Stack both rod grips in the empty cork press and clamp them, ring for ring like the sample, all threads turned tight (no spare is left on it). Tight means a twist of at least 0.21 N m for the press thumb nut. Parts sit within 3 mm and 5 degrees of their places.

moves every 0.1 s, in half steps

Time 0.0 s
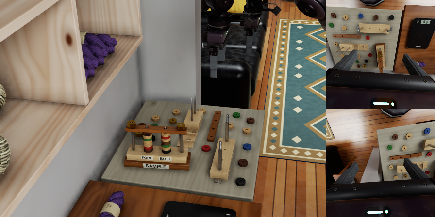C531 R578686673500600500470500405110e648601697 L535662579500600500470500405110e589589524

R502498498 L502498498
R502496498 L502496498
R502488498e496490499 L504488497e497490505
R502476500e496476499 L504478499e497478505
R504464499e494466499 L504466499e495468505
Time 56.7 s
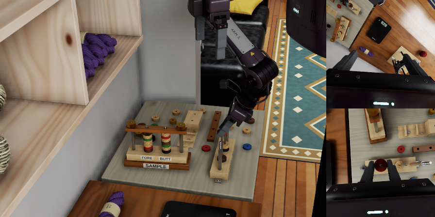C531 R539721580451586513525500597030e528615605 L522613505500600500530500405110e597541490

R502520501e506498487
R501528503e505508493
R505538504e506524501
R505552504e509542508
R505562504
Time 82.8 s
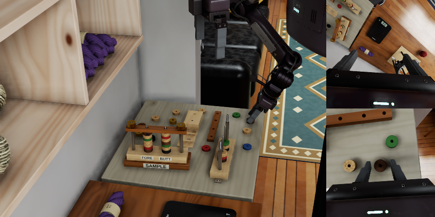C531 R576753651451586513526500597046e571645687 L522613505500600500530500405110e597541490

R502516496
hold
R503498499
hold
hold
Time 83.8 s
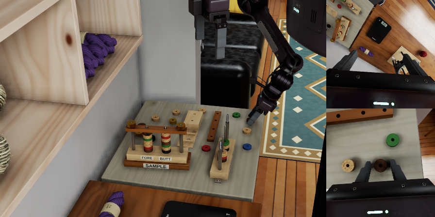C531 R576755650452587513526500597046e580645690 L522613505500600500530500405110e597541490

Re544492514
Re543492512
Re543492512
Re544492510
R503498499e547492507
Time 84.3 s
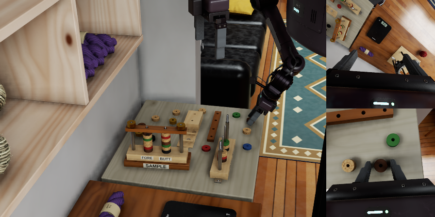C531 R576755650452587513526500597046e592643694 L522613505500600500530500405110e597541490

Re548492505
Re549492503
Re552492501
Re555492498
Re556492496
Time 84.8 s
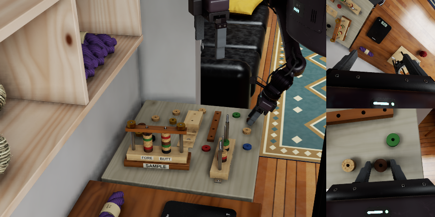C531 R576755650452587513526500597046e606640694 L522613505500600500530500405110e597541490

Re558492492
Re560492487
Re562492483
Re564492477
Re566494472
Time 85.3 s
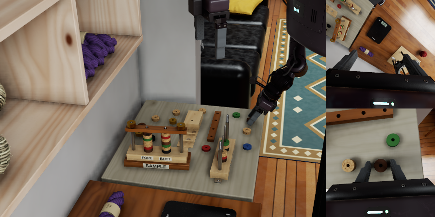C531 R576755650452587513526500597046e623638690 L522613505500600500530500405110e597541490

Re567494466
Re552494470
hold
hold
hold
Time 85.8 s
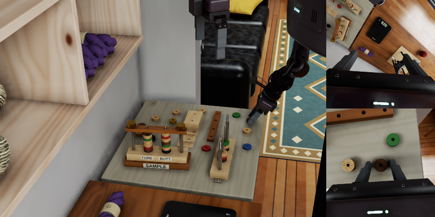C531 R576755650452587513526500597046e633637685 L522613505500600500530500405110e597541490

R500500500500500500460
R502498501500500500460
R503498499500500500460
hold
hold
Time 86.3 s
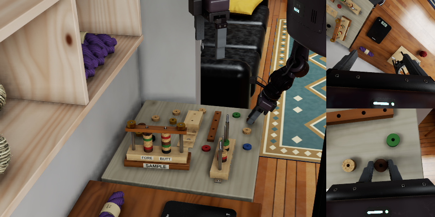C531 R576755650452587513526500597031e633637685 L522613505500600500530500405110e597541490

R502500501500500500465
hold
hold
R502496501501500498500
R502478501505502489500
R498460499509504480500
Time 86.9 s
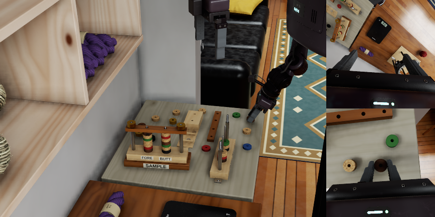C531 R576751651457589515527496596031e633636686 L522613505500600500530500405110e597541490

R490452493510506472500
R481452488510508467500e493506501
R473452482512508466500e489526489
R471456477511508470500e478538486
R476458466508506477500
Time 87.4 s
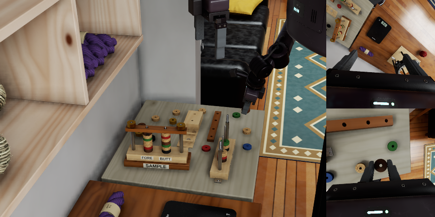C531 R569739646485595526530479593031e629639686 L522613505500600500530500405110e597541490

R484460456504504486500
R495468456501500498500
R502476460498498506500
R503480462497498507500
R505480459497498507500e380504516
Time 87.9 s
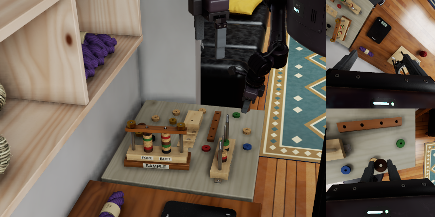C531 R568731634484595525529480593031e605644692 L522613505500600500530500405110e597541490

R507480459498498506500e369498507
R507480464498498506500e380494496
R509480463498498506500e397492486
R511482464498498506500e413492480
R511482463498498506500e429494478
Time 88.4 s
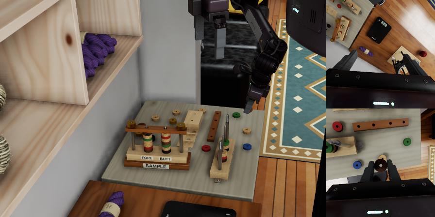C531 R569727625478594524529483594031e573641691 L521613505500600500530500405110e597541490

R510480461498498506500e441498475
R498474443495498511500e439506461
R482466420493496517500e433516443
R457468416493496521500e445520441
R435478424493496521500e465520450
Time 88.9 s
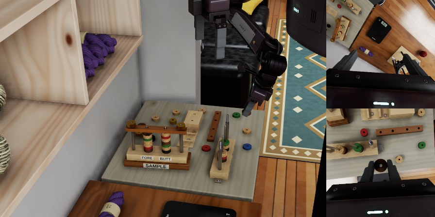C531 R562719607463591518528492596031e555643678 L522613505500600500530500405110e597541490

R421488436492496518500e480514465
R419494450493496517500e489510476
R433496463494496515500e492506483
R454498476495496511500
R477498488
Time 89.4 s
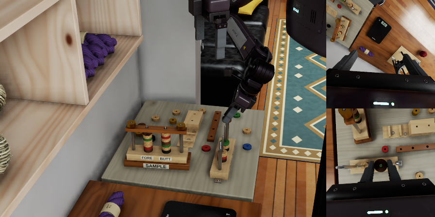C531 R544718596452587512525500597031e551645672 L522613505500600500530500405110e597541490

hold
hold
hold
hold
R502510501
R502520501
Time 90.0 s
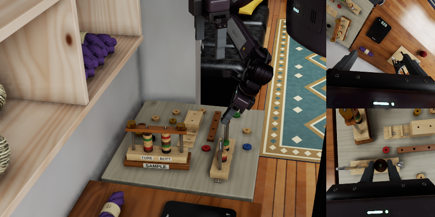C531 R544719596452587512525500597031e551645672 L522613505500600500530500405110e597541490

R504522500
R504520500
R503528499
R503542499
R504556500
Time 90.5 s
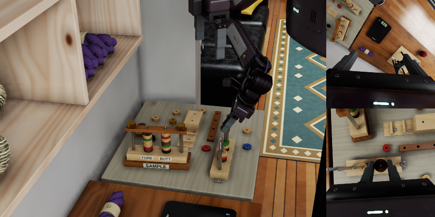C531 R544729596452587512525500597031e552648670 L522613505500600500530500405110e597541490

R504564500
R504552500500500500500
R504534502
hold
R504504502
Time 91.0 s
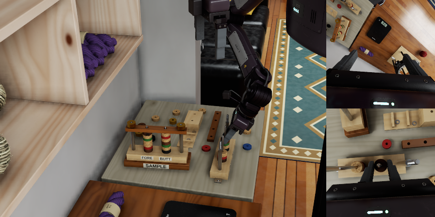C531 R544739596452587512525500597031e555652667 L522613505500600500530500405110e597541490

R502500501
hold
R502500501500500500515
hold
hold
hold
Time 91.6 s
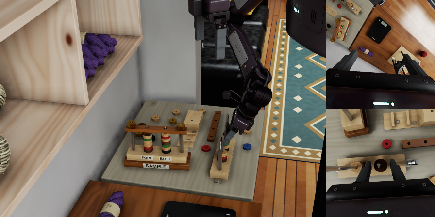C531 R544740596452587512525500597046e555652667 L522613505500600500530500405110e597541490

hold
hold
R506496501
R523492497
R544486499
R560490522496500494500
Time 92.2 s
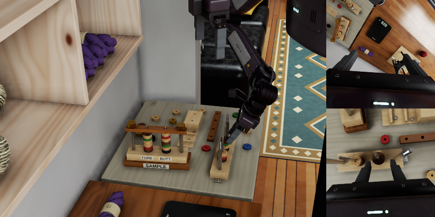C531 R550738596452587512525501597046e553652665 L522613505500600500530500405110e597541490

R567498551492500488500
R562510574489500485500
R548518586487502484500e548462590
R543522588489502485500e552458586
R539522582493500491500e534462558
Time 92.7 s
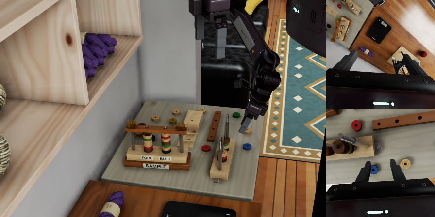C531 R563741615464593504527506596046e559642683 L522613505500600500530500405110e597541490

R533520566503500503500e507492509
R525516554511500515500e483528462
R517510546515500522500e480548441
R513508540514500519500e497550446
R513506530510500513500e509538463
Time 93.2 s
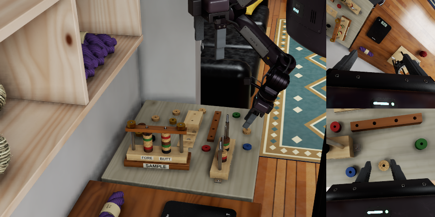C531 R569746631453588512526501597046e558648676 L521613505500600500530500405110e597541490

R509504515506500507500e508522482
hold
hold
hold
hold
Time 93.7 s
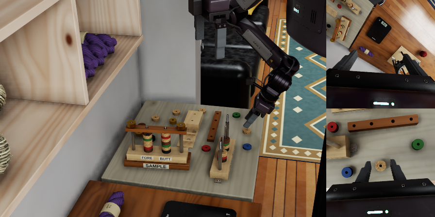C531 R569746632452587513526500597046e559651674 L522613505500600500530500405110e597541490

hold
R503498499
hold
hold
hold
R502520496e514502508
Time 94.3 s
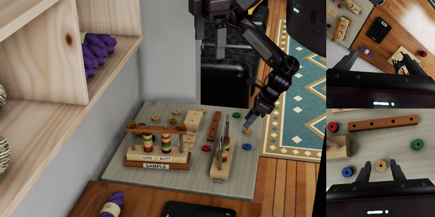C531 R569746632452587513526500597046e559651674 L522613505500600500530500405110e597541490

R502540496e527506514
R504540500500498500500e524506510
R504528500
R503514499
R503504499
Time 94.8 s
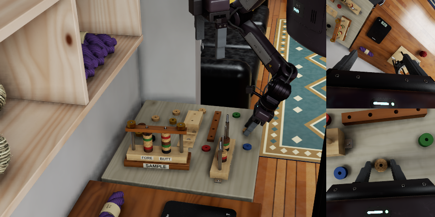C531 R570755632451587513525500597046e564652675 L522613505500600500530500405110e597541490

hold
hold
R502498501500500500460
R502498501500500500460
R503498499500500500460
R503500499500500500460
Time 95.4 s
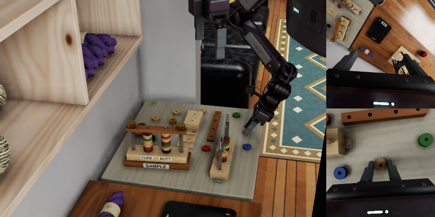C531 R570755632452587513525500597031e564652676 L522613505500600500530500405110e597541490

R503500499500500500469
hold
R503496499
R502476494502500496500e503492512
R499454487505500493500e500486515
R495438465507500490500e483490499
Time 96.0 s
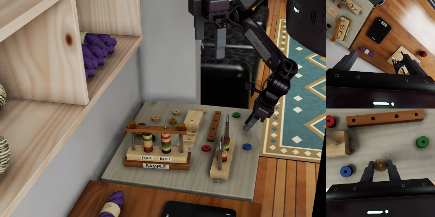C531 R569748630455588515525497597031e564651677 L522613505500600500530500405110e597541490

R491432440508498486500e456496470
R489430424511498485500e437496454
R487432418510500487500e445494455
R491432415506500492500e450496448
R496434418e455500442
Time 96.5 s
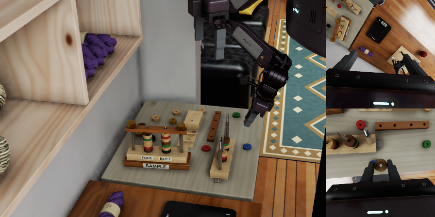C531 R566729608465591520523488597031e550649666 L521613505500600500530500405110e597541490

R492436418498500506500e464498447
R481442418493502510500e476500455
R454460424493502512500
R426480434493500512500
R413494443493500512500
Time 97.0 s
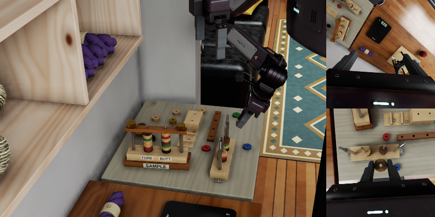C531 R553719587457589516525495597031e544650654 L522613505500600500530500405110e597541490

R416498453493500512500
R434498465493500510500
R457498477495500507500
R481498489
hold
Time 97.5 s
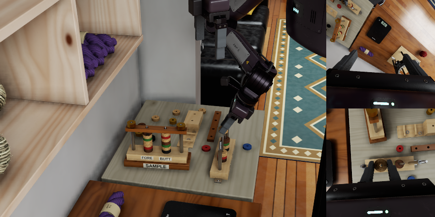C531 R540718580452587513525500597031e547652654 L522613505500600500530500405110e597541490

hold
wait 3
R503500503
hold
hold
hold
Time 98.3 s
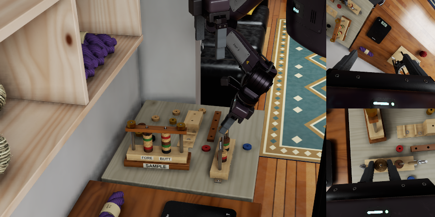C531 R540719581452587513525500597031e547652654 L522613505500600500530500405110e597541490

R502508501
R502518501
R502520501
R503520499
R504530500
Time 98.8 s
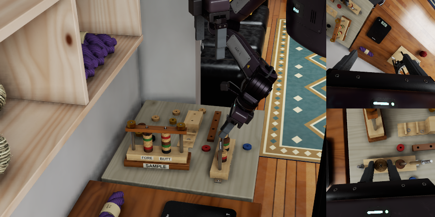C531 R540724580452587513525500597031e549655654 L522613505500600500530500405110e597541490

R504542500
R502556501
R500562500
R502552501e546530494
R504532502
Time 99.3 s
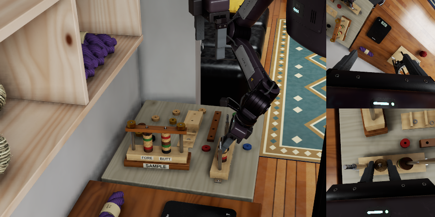C531 R540738580452587513525500597031e560662653 L522613505500600500530500405110e597541490

R504516502
hold
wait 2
R500500500500500500515
hold
hold
